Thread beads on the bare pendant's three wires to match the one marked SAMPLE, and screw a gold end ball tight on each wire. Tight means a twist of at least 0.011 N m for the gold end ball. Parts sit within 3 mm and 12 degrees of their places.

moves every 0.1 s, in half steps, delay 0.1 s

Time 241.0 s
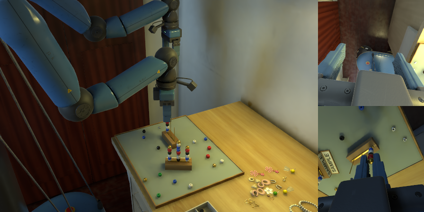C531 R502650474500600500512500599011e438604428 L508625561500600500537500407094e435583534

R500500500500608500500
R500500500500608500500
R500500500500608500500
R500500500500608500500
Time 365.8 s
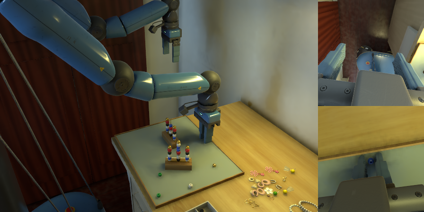C531 R536669468500600500542500409020e466589436 L508625561500600500537500407094e435583534

R500500500
hold
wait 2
R500498500500500500497
R500494500
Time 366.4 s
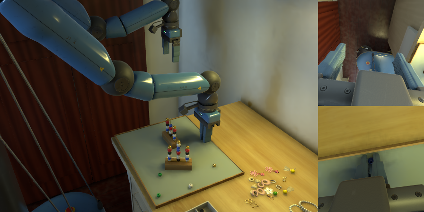C531 R536669468500600500542500409011e466589436 L508625561500600500537500407094e435583534

R498490500500498498500
R496482500500486500500
R492472500500472500500
R486464499500464500500
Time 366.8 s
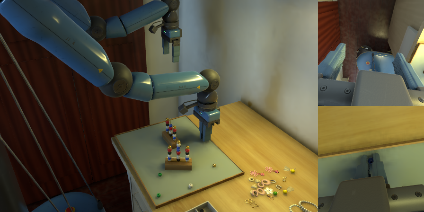C531 R535667468500600500546500411010e465590435 L508625561500600500537500407094e435583534

R474462499500464500500
R468458499500464500500
R462460499500464500500
R460464499500466502500
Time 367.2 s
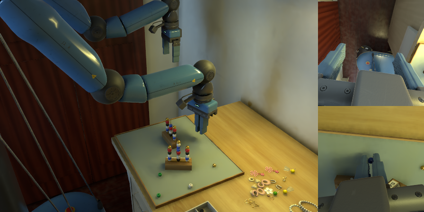C531 R531658468501600500568500427010e459594433 L508625561500600500537500407094e435583534

R458466498500466502500
R458466498500464500500
R458468498500464500500
R458470500500464502500
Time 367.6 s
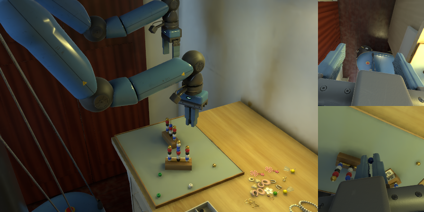C531 R520649468501600500587499451010e449600430 L508625561500600500537500407094e435583534

R458472500500464502500
R462474499500466500500
R466478499498466500500
R472484499498464500500
